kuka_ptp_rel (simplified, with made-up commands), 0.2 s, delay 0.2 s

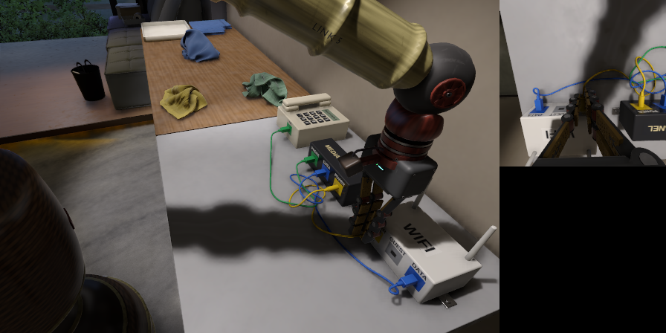R joints 43 50 20 46 0 65 -21, 604 -534 766, -2 1 -100, 37 93 0, 9. Torso joints 73. Camera 228 -643 1175, 51 58 -63, 76 -65 1

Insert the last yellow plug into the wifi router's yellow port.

PTP_REL {A1 0.05, A2 -0.73, A3 0.54, A4 0.79, A5 0.03, A6 -0.67, A7 -0.07}
GRIP(21.7)
